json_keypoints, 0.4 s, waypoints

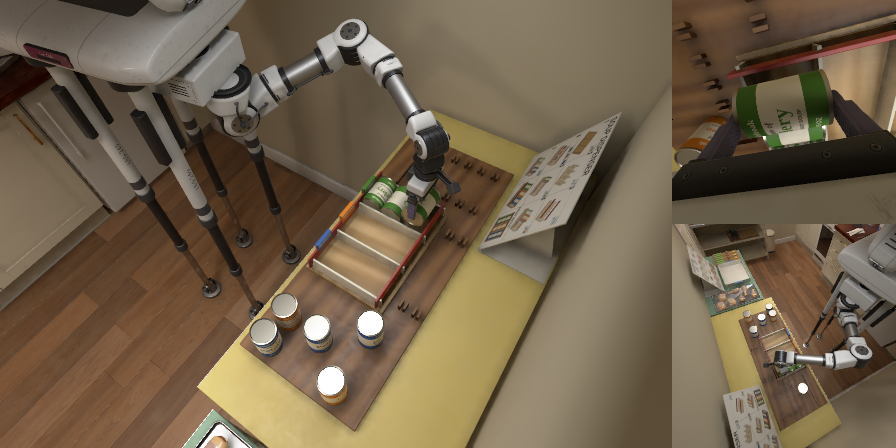R 770 27 135, 0 0 -100, -18 -98 0, 101. Base. Camera 905 -682 1093, -28 48 -83, 91 42 -6
{"arm": {"points": [770.2, 27.6, 255.5, 781.6, 86.8, 135.4, 759.4, -32.0, 135.5]}, "base": [0.0, 0.0, 0.000]}

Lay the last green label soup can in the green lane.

{"arm": {"points": [770.6, 28.1, 220.3, 781.0, 81.9, 100.0, 760.6, -26.9, 100.6]}}
